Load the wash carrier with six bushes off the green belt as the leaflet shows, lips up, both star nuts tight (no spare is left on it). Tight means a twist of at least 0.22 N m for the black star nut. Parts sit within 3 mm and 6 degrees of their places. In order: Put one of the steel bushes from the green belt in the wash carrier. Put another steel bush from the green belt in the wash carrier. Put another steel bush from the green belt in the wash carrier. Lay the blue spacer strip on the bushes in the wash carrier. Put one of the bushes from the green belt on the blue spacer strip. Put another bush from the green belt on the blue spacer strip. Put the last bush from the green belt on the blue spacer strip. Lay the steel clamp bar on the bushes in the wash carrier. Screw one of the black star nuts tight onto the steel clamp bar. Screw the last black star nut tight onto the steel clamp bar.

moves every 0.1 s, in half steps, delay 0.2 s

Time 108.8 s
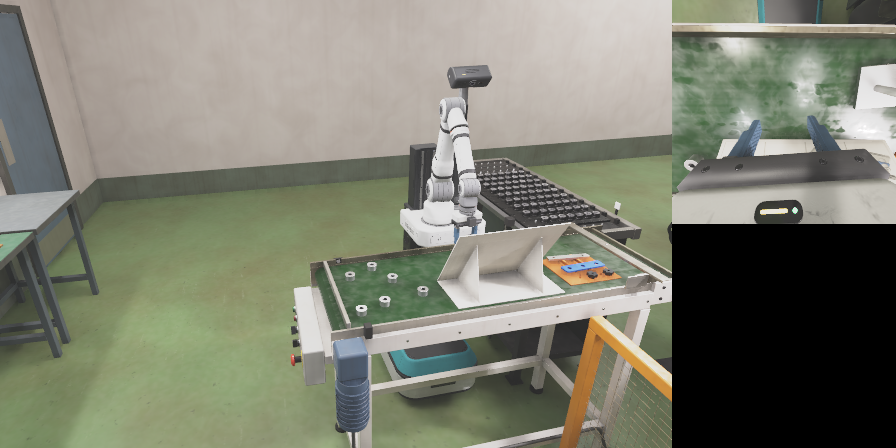C524 R624709658501600501596499530066e622586727

R400514462
R400514462
R400514462
R402514461
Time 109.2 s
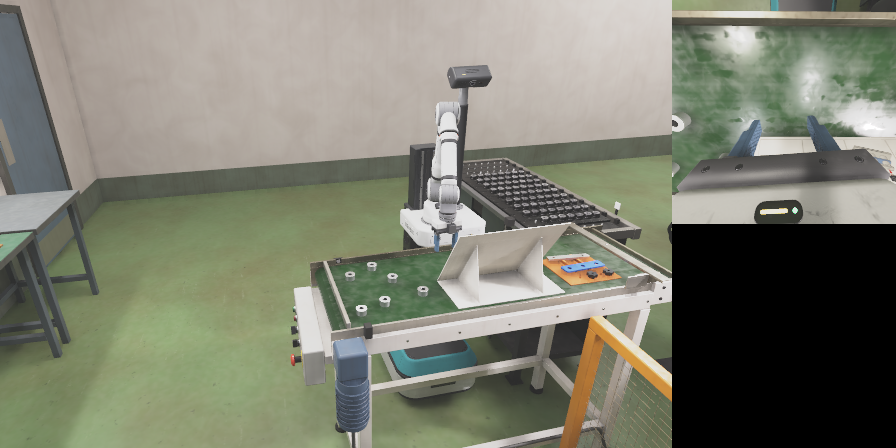C524 R603711650501600501596499530066e615589718

R402514461500500503500
R400514462
R400514462
R402514461
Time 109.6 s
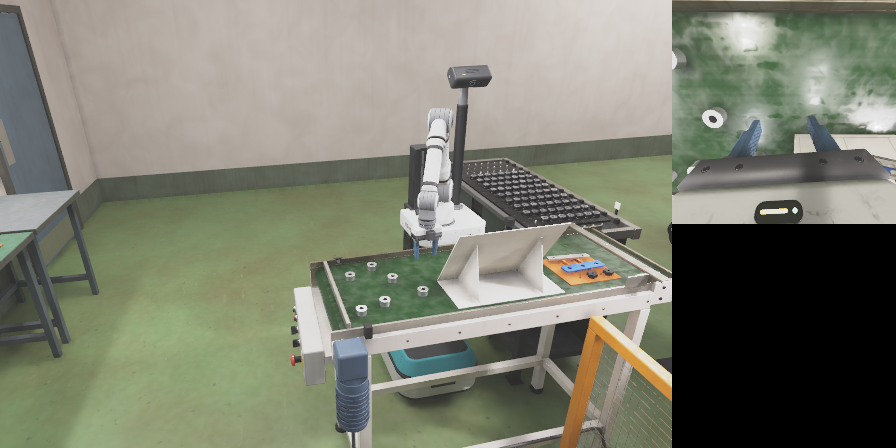C524 R582714642500600501596499530066e606593709

R403514462
R412512465
R424510471
R445508479
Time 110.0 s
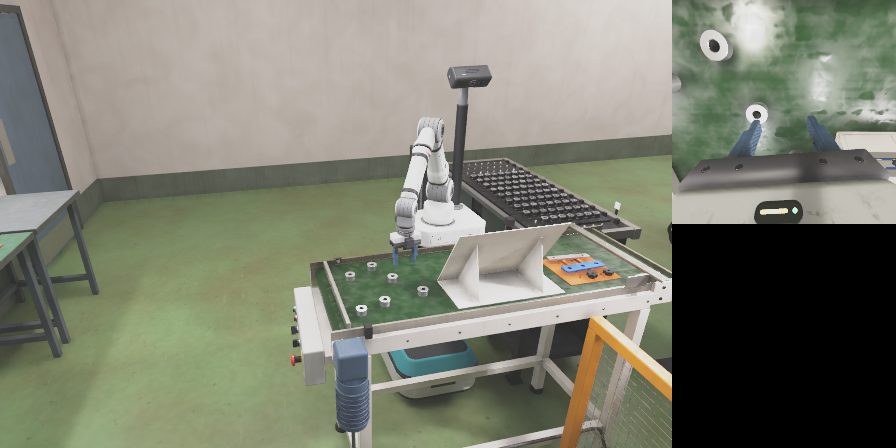C524 R560717634500600501596499530066e595601700

R465504486
R481502491
R493500498
hold
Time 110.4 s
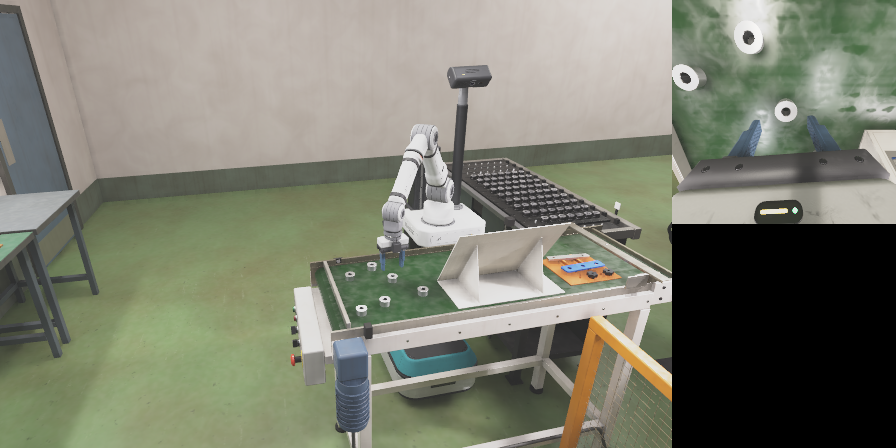C524 R550718629500600501596500530066e588606696

hold
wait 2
R505516504
R509534508500500500491
R508548507
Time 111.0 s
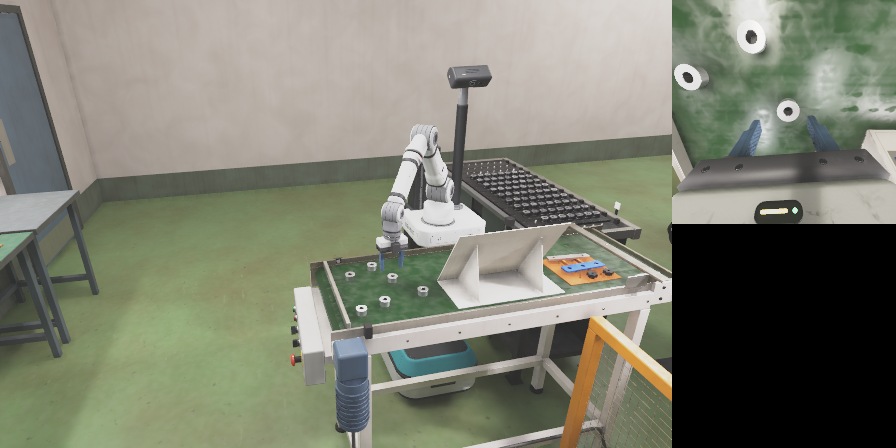C524 R549719629500600500596500530066e588607696

R505552504
R501542502
R501528502
R500512500
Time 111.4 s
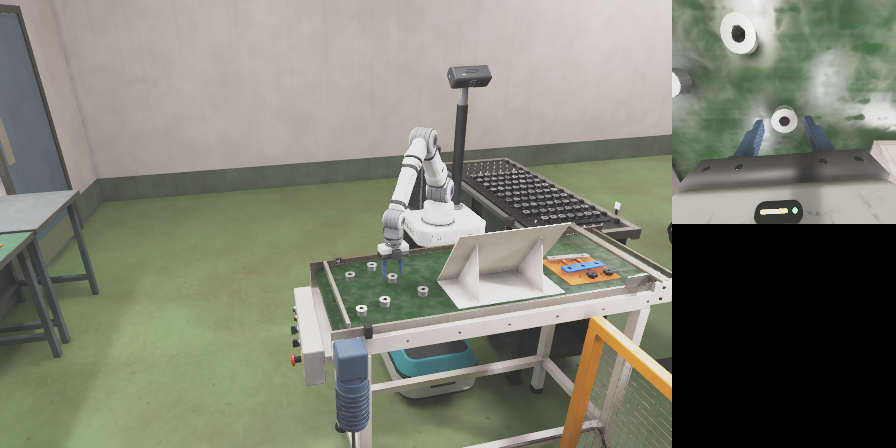C524 R551728631500600500596500530057e587610693

R500504500
R500500500
hold
R500498500500500500470
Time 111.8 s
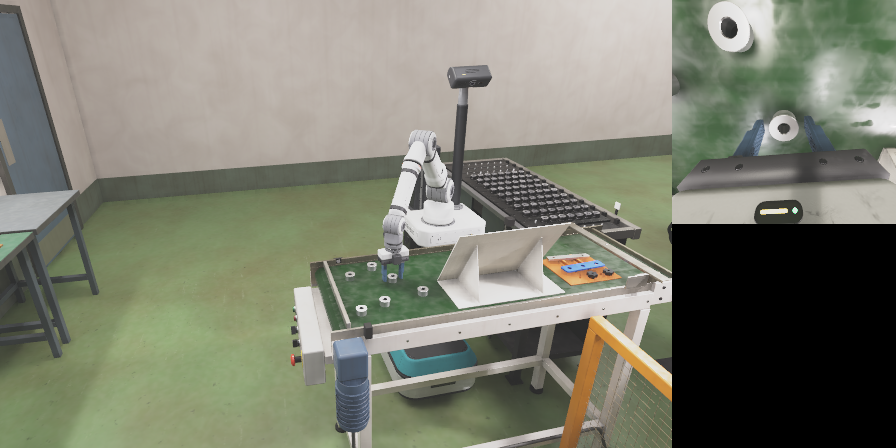C524 R551732631500600500596500530057e586611691

hold
R500500500
hold
hold
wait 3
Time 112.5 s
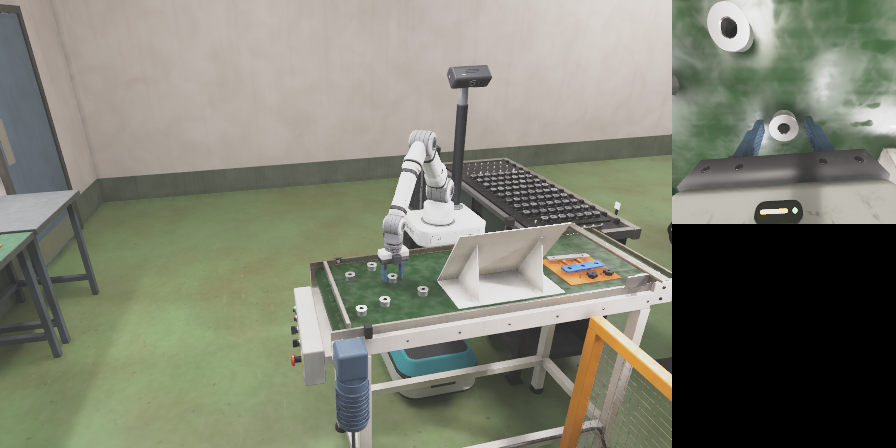C524 R551732631500600500596500530055e586611691

hold
hold
R500496500
R500482500
R502462503
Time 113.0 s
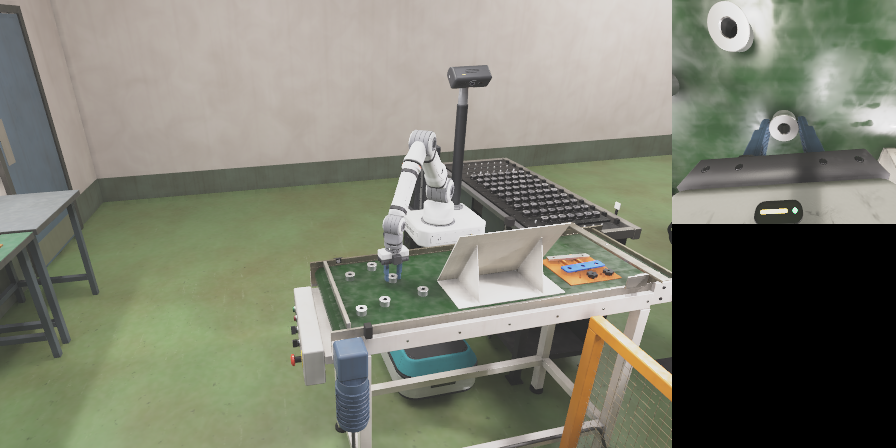C524 R551732631500600500596500530039e586611691

R515442507
R532432514
R562446524
R586468533
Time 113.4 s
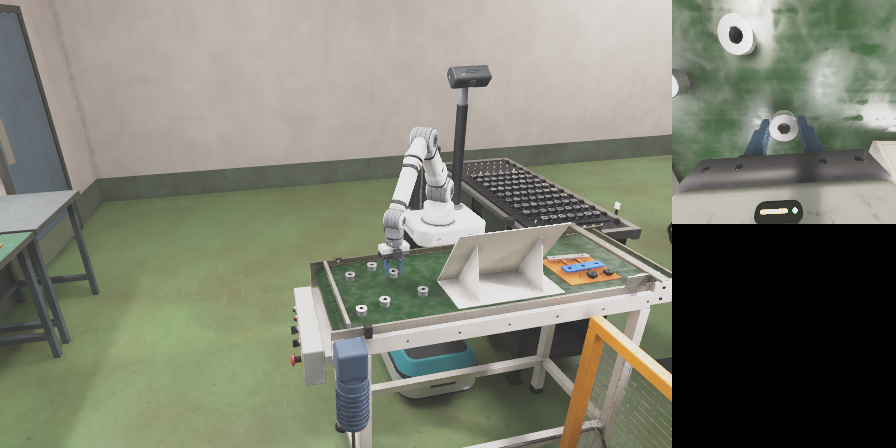C524 R552725631500600500596500530039e588607694

R597482538
R600484538
R601482540
R600482538
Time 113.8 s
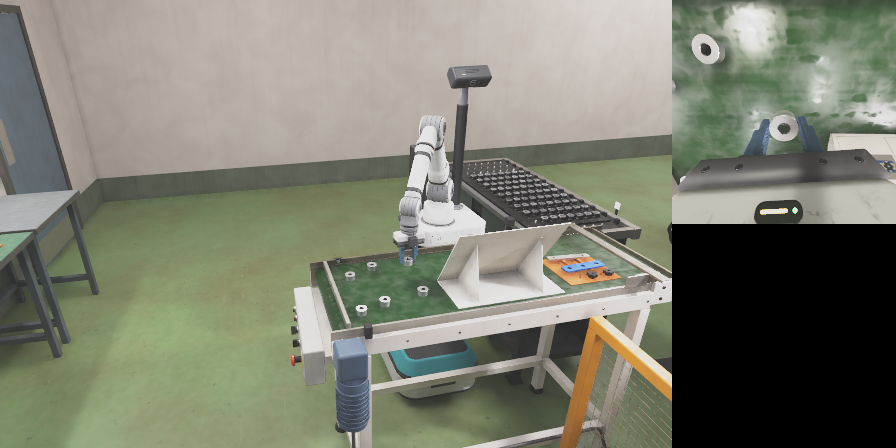C524 R569716637499600500596501530039e599598703

R598482539
R598484539
R601484540
R603482539
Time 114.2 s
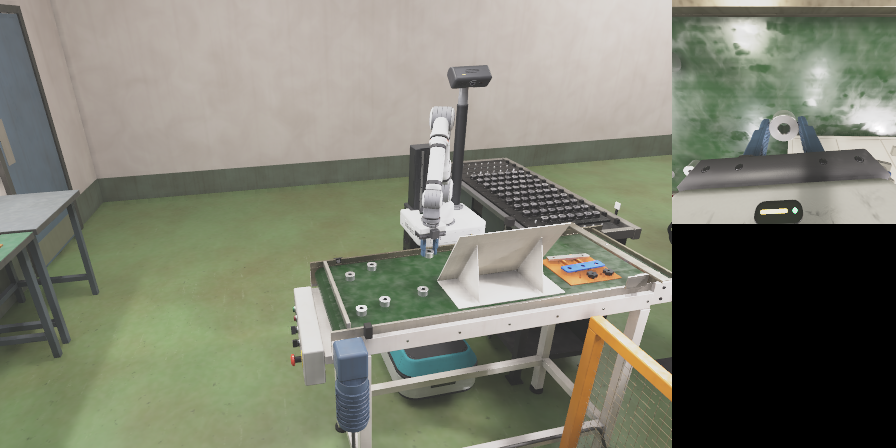C524 R591713646499600500596501529039e609591713

R600482538
R600484538
R601484540
R603482539
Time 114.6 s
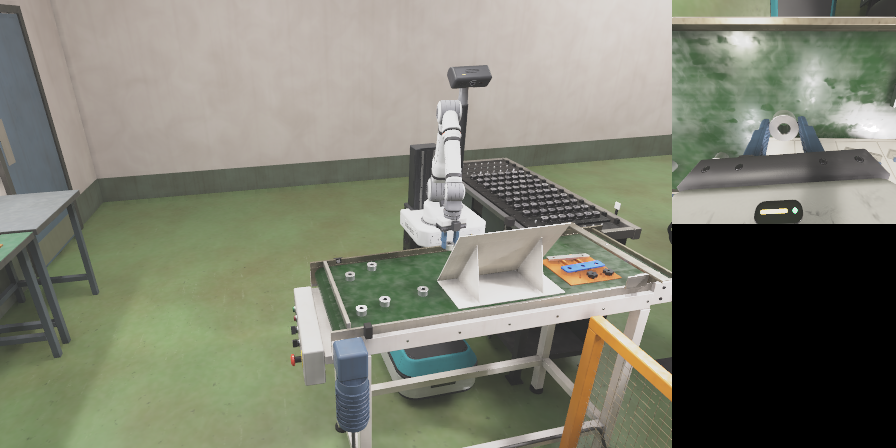C524 R613709655499600500596501530039e618587723

R602484537
R600488538500498497500
R603490539
R603490539500500497500
